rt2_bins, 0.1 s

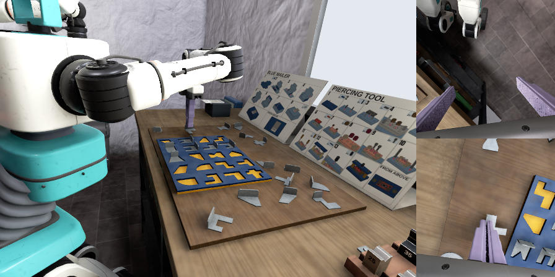R 532 -100 52, 0 0 -100, -52 -85 0, 1. L 331 275 181, 0 1 -100, -31 95 0, 128. Base. Camera -229 -604 350, 82 44 -36, 50 -86 8

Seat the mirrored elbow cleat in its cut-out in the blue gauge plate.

0 124 123 132 128 128 121 254 128 128 128 128 128 128 0 128 128 128
